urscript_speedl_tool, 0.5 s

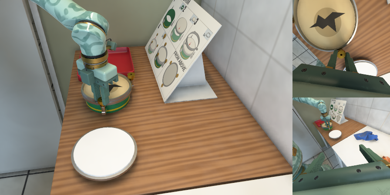R -209 228 -40, 36 47 81, 93 -11 -35, 110. L -131 426 538, 1 100 1, 80 0 -61, 24. Base. Camera 504, 0 62 79, 100 0 0

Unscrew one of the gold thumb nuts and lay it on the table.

speedl(in_tool([0.000, 0.000, 0.000, 0.00, 0.00, 0.00]), a=5) # right
rq_move(0) # right
speedl(in_tool([0.000, 0.000, -0.001, 0.01, 0.00, -2.01]), a=5) # left
rq_move(220) # left
set_base([0.000, 0.000, 0.000])
